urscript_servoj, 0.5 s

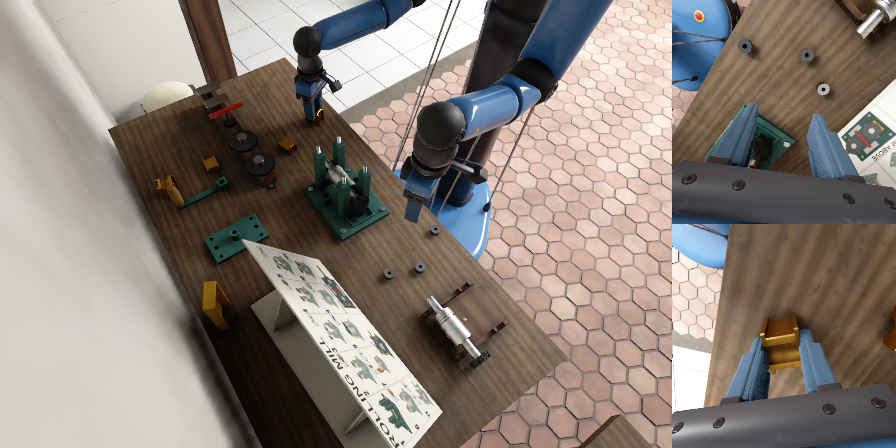R joints 11 -6 94 0 -88 58, 388 -276 39, 0 1 -100, 94 35 0, 33. L joints 0 14 98 0 -112 -70, 512 215 191, 0 0 -100, 94 33 0, 53. Torso joints 830. Base. Camera 948 460 880, -35 -40 -85, -74 67 -1
servoj([0.1971, -0.1054, 1.6443, 0.0053, -1.5419, 1.0172]) # right
rq_move(166) # right
servoj([0.0000, 0.2418, 1.7084, 0.0033, -1.9464, -1.2289]) # left
rq_move(112) # left
set_torso([0.830])
set_base([0.000, 0.000, 0.0000])

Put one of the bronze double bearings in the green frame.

servoj([0.0985, -0.0821, 1.7835, 0.0039, -1.7054, 0.9811]) # right
rq_move(255) # right
servoj([0.0019, 0.2408, 1.7100, 0.0041, -1.9469, -1.2304]) # left
set_base([0.000, 0.000, 0.0003])
